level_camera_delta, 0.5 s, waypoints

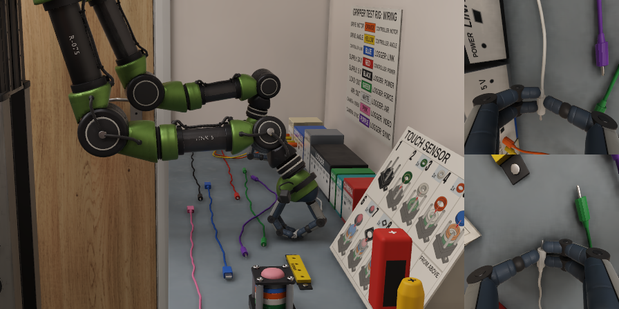R 146 522 1396, 0 100 0, -94 0 34, 4, tips 0 -12 128, 12 10 130, -12 10 130. L 129 485 1938, 42 90 11, -90 43 -3, 4, tips 0 11 126, 12 -10 129, -12 -11 130. Base. Camera 527, 0 23 97, 100 -1 0

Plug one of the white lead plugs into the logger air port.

R500469500501520500511t500495500i500507500m500507500 L500500500498501500496t500492496i500508495m500509495 B500500500
